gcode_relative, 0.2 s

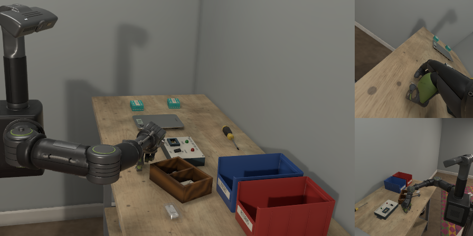R 451 72 4, -12 3 -99, 9 100 2, 13, tips 18 30 97, 21 69 98, 6 50 70, -12 46 63, -26 44 57. Camera 191 -1323 727, 26 90 -35, 97 -25 6

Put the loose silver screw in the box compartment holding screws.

G91 G1 X0.8 Y0.0 Z-4.1 A0.0 B0.0 C0.0 S9.4
M100 (thumb) 0.5 0.8 -1.0
M100 (index) 1.0 -2.5 -0.9
